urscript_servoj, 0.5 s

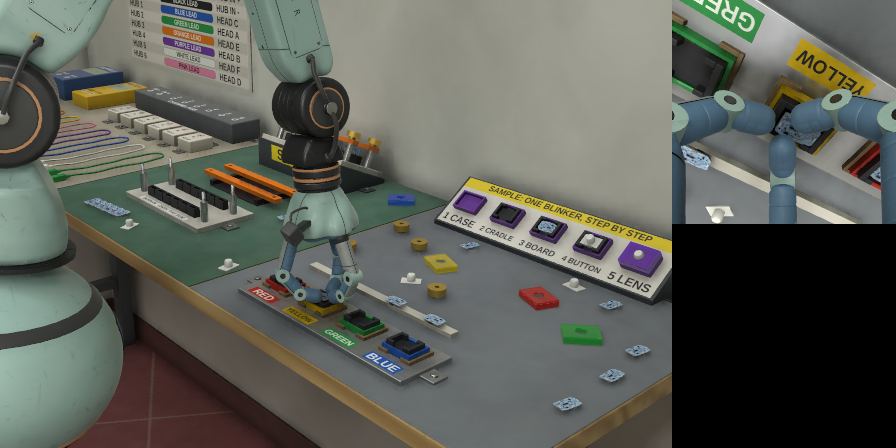R joints 23 23 134 -17 12 -95, 290 -169 823, 0 -13 -99, 1 99 -13, 14, tips 0 -15 132, 13 6 133, -13 7 133. Torso joints 253. Base. Camera -369 -965 1327, 60 71 -36, 76 -65 0
servoj([0.3989, 0.4021, 2.3438, -0.2966, 0.2146, -1.6623])
rq_move(231)
set_thumb([0.000, -0.015, 0.132])
set_index([0.013, 0.006, 0.133])
set_middle([-0.013, 0.007, 0.133])
set_torso([0.253])
set_base([0.000, 0.000, 0.0000])

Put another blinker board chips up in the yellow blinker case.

rq_move(217)
set_thumb([0.000, -0.019, 0.132])
set_index([0.016, 0.009, 0.132])
set_middle([-0.016, 0.010, 0.132])
